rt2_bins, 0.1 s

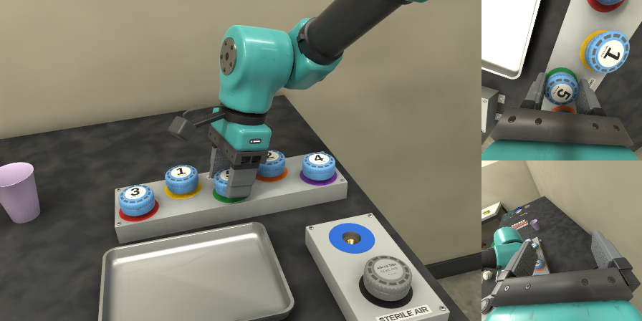R 522 -341 307, 99 -5 -15, -6 -99 -8, 94. L 721 -103 56, 23 14 -96, 53 -85 0, 51. Camera 624 459 442, 12 -84 -53, -99 -10 -6

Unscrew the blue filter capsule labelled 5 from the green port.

0 128 128 128 128 128 128 0 128 128 128 128 129 172 143
